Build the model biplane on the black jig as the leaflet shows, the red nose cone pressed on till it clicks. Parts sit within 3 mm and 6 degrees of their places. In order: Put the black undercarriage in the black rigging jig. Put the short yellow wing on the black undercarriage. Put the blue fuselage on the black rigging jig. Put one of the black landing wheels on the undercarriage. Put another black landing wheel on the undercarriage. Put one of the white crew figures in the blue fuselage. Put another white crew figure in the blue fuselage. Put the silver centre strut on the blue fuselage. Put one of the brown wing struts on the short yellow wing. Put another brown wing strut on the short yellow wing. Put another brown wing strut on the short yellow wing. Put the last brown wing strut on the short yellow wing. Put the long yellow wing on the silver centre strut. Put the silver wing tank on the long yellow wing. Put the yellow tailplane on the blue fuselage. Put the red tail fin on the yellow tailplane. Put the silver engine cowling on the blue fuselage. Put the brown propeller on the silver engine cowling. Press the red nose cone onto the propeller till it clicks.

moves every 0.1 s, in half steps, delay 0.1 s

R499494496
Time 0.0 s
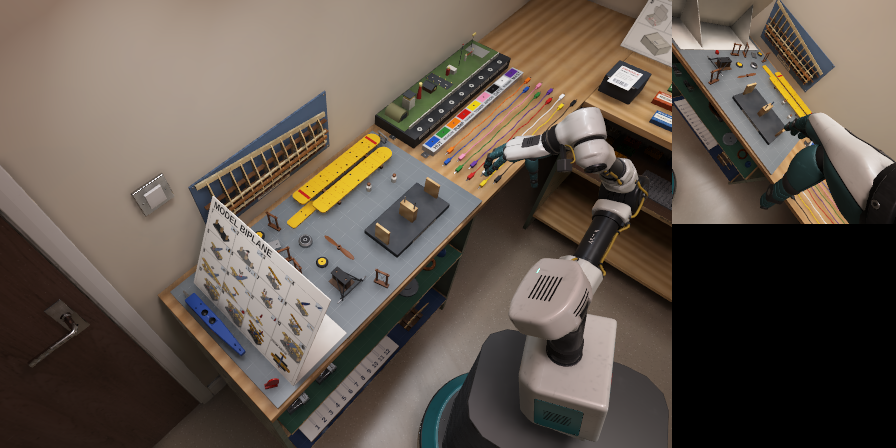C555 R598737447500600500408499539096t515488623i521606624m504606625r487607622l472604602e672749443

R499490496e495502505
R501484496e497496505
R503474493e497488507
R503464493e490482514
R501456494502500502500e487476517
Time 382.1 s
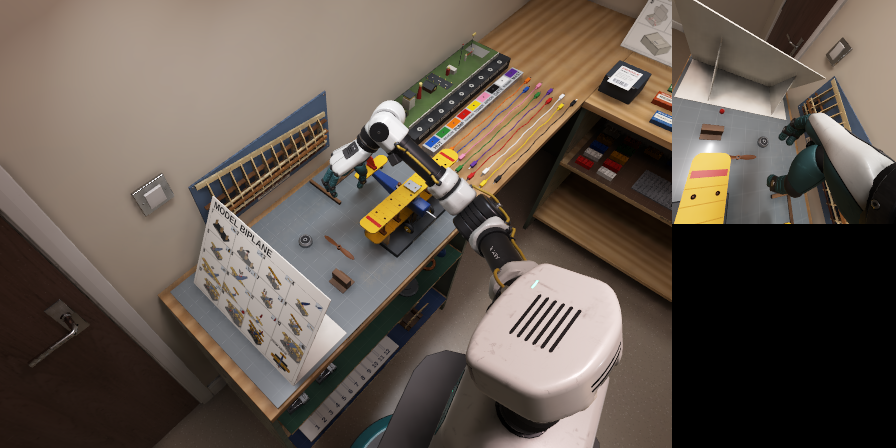C555 R493743447497600499404497471056t515511624i524582626m506582626r490541566l478539559e569722404

hold
hold
hold
hold
hold
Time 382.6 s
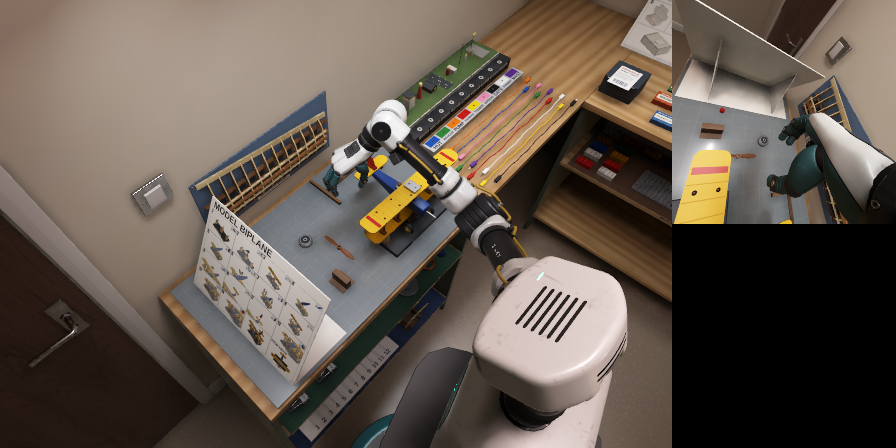C555 R494743448497600499404497471056t515511624i524582626m506582626r490541566l478539559e569723404

hold
hold
hold
hold
hold
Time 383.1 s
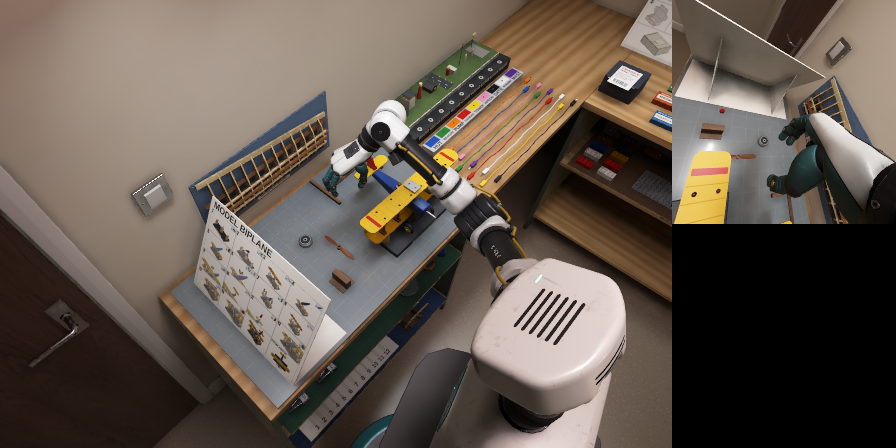C555 R494743448497600499404497471056t515511624i524582626m506582626r490541566l478539559e569723404

hold
hold
hold
R499498496
R493506495500504500500
R485518495500508500500
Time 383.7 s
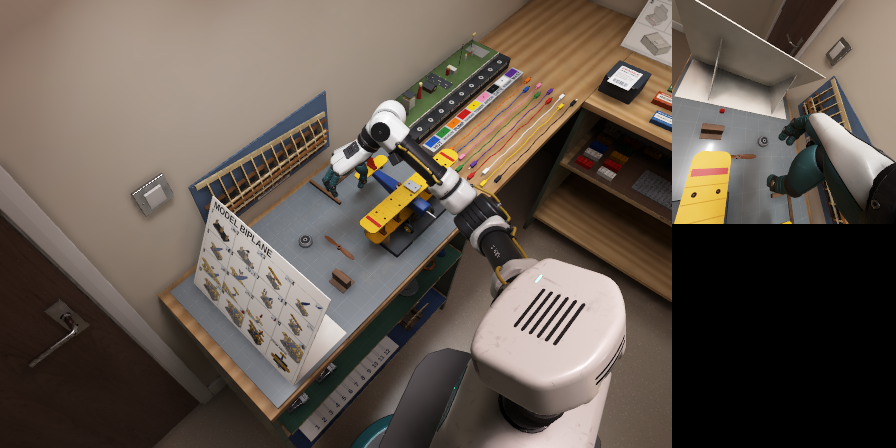C555 R493744447497600499404497472056t515511624i524582626m506582626r490541566l478539559e569723403

R474534493500514498500
R462550491500518498500
R447568489502524498500
R437580489502530498500
R432588486502532498500
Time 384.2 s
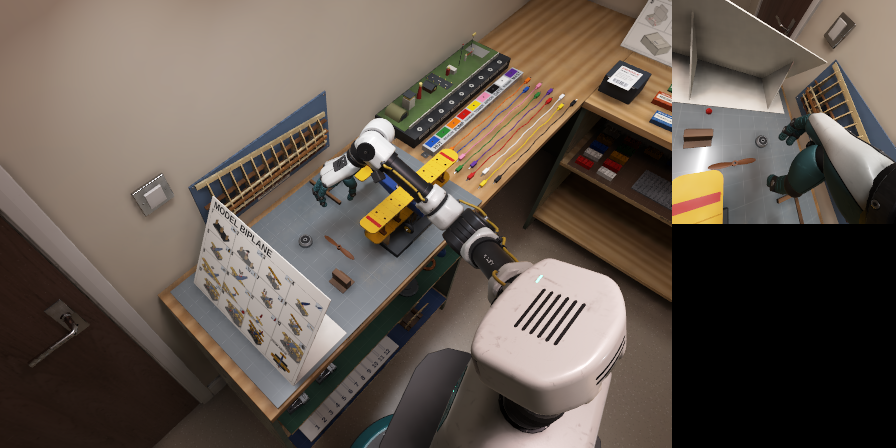C555 R483758446498600499401498489056t515511624i524582626m506582626r490541566l478539559e560733397

R430590486502534498500
R432590486502534498500
R435588488502532498500
R443582490504528499500
R451572491504524499500
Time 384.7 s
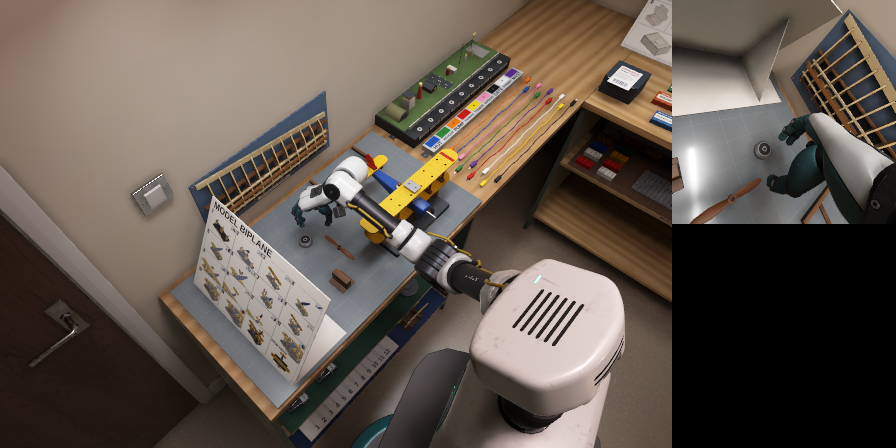C555 R467780443500600499401500515056t515511624i524582626m506582626r490541566l478539559e544742383

R466556494502516500500
R477542494502512500500
R489524498
R497514496
hold
